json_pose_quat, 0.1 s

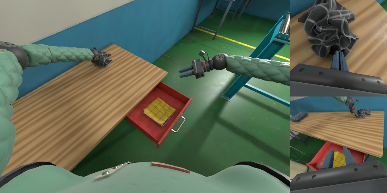R 688 -226 1047, 8 87 -50, 100 -9 0, 30. L 1040 392 832, 53 -2 -85, -4 -100 0, 2. Base. Head 0 54. Camera 139 -2 1584, 57 0 -82, 0 -100 0
{"right": {"position": [0.688, -0.226, 1.047], "rotation": [0.339, -0.638, -0.584, -0.370], "gripper": 0.030}, "left": {"position": [1.040, 0.392, 0.832], "rotation": [0.003, 0.961, -0.017, 0.276], "gripper": 0.002}, "base": [0.000, 0.000, 0.000], "head": [-0.001, 0.949]}

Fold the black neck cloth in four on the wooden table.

{"right": {"gripper": 0.031}, "left": {"position": [1.040, 0.392, 0.835], "gripper": 0.000}, "head": [-0.001, 0.948]}
